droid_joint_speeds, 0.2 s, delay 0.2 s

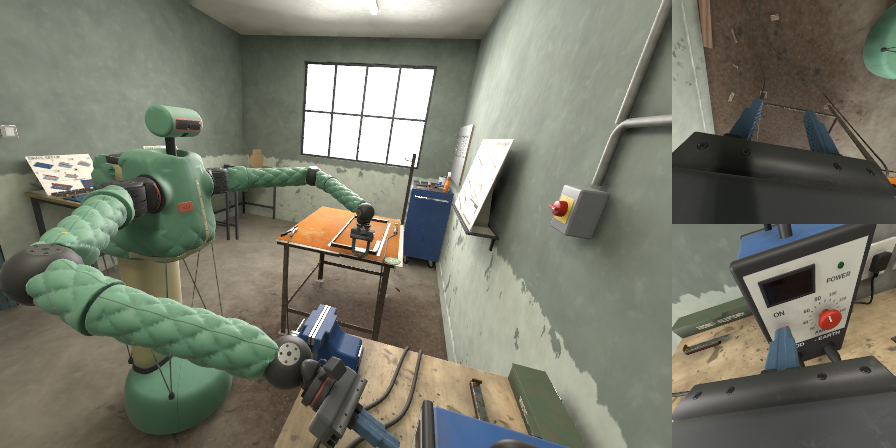R joints 90 55 -100 66 -150 21 -112, 1108 -642 274, 94 -15 -31, -15 -99 0, 0. L joints 97 46 -104 89 95 -80 -49, 870 305 173, 0 0 -100, -100 1 0, 58. Torso joints 660. Base. Camera 1072 -975 736, -24 92 -32, 95 29 9

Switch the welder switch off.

[0.03, 0.29, 0.06, 0.48, -0.07, 0.22, 0.03, 0.64, 0.00, 0.00, 0.00, 0.00, 0.00, 0.00, 0.00, 0.47, 0.001, 0.000, 0.000, 0.00]
